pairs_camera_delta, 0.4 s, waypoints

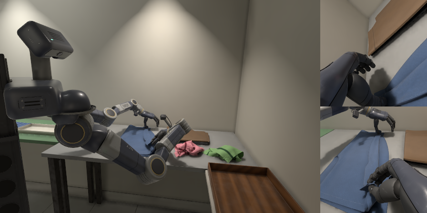R -39 212 1032, -71 69 18, 5 -20 98, 0, tips 15 44 122, 23 58 126, 4 57 126, -12 50 122, -28 52 109. L -64 157 1415, 18 90 39, -98 19 0, 74, tips 16 -1 124, 21 -90 125, 4 -90 125, -13 -90 122, -27 -90 109. Base. Camera 1259, 2 -98 -21

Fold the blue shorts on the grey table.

R: position x=+1 y=+1 z=-4 rotation rx=-0.1 ry=+0.0 rz=+0.0 thumb thumb_x=+5 thumb_y=+30 thumb_z=-16 index index_x=-4 index_y=-21 index_z=-10 middle middle_x=+1 middle_y=-12 middle_z=-5 ring ring_x=+0 ring_y=+0 ring_z=+0 little little_x=+0 little_y=+1 little_z=+0 | L: position x=+11 y=-10 z=-4 rotation rx=+0.1 ry=+0.1 rz=-0.1 grip=+1 thumb thumb_x=-1 thumb_y=-2 thumb_z=+0 index index_x=+0 index_y=+0 index_z=+0 middle middle_x=+0 middle_y=-1 middle_z=+0 ring ring_x=+0 ring_y=-1 ring_z=+0 little little_x=+0 little_y=-3 little_z=+0 | base forward=+0 left=+0 turn_left=+0.0
